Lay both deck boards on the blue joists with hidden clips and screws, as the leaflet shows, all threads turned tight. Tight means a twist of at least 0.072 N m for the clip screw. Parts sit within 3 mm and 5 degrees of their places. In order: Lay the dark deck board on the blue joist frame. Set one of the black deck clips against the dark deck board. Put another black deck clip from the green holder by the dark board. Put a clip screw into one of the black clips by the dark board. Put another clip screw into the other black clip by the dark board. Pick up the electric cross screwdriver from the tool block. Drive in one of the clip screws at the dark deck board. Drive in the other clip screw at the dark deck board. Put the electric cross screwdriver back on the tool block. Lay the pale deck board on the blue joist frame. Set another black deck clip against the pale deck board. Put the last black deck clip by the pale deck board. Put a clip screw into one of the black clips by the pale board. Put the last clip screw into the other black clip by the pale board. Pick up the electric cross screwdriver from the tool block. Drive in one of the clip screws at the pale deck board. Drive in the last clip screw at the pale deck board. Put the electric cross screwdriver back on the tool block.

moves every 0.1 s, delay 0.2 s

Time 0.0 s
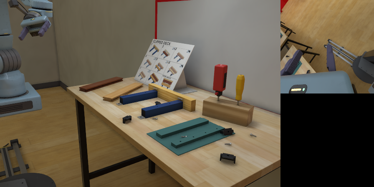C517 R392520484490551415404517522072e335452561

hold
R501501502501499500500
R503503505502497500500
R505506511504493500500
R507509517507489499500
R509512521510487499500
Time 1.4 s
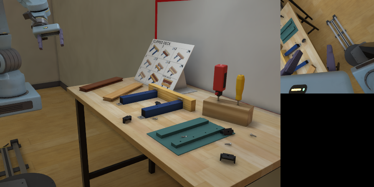C517 R402533506523576440403513481072e326452564

R511515527509485505500
R510515528509484505500
R510515529509484505500
R510516529508484506500
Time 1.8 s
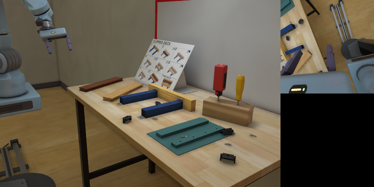C517 R406539518529586457409511460072e326452563

R511516530507483507500
R511516531506483507500
R511516531505483506500
R511517531504483505500
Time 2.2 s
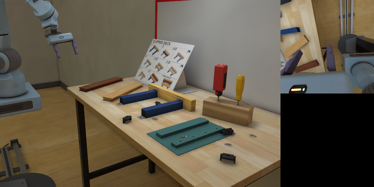C517 R410545529529592473419509442072e331452561

R511517532503482505500
R511517533502482505500
R511517533501482505500
R512517533500481504500
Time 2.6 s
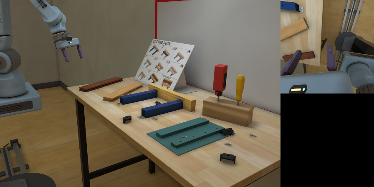C517 R416553545526596487439506421072e339452561

R513518533500481502500
R513518533499482500500
R512517533499482499500
R513517534499481498500
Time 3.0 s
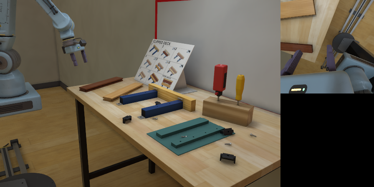C517 R421560558524597493461503408072e350453563

R513517534498481497500
R513517533498482495500
R513516532499483494500e522507507
R513516531500483493500
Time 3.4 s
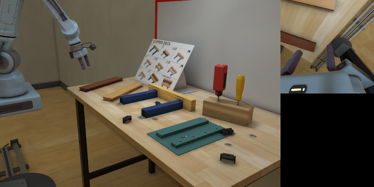C517 R427568574529596498491501400072e361456566

R513515531501483493500
R511515531501483492500
R512515530501483491500
R512514530502483491500
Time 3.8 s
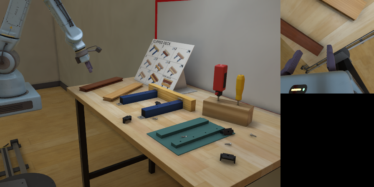C517 R433575588538592507518500402072e370459571

R512514530504484490500
R511514529505484490500
R511513529505484490500
R511513529505485490500
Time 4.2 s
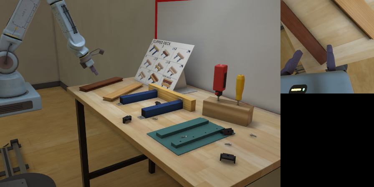C517 R438582601547586521541500409072e377464583

R511513529506485490500
R510512529507485491500
R510512528508485491500
R509512526508486492500
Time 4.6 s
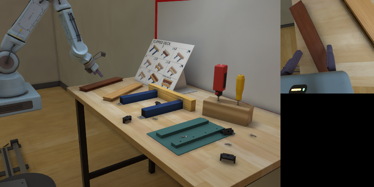C517 R442587612551577537559499419072e385471591

R508511524508487493500
R506508520507489494500
R504506513505492496500
R503503507503496498500
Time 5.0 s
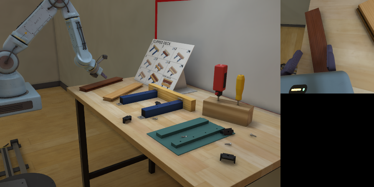C517 R446592624550566556575500433072e396480595

hold
hold
hold
R501504499
R501509498
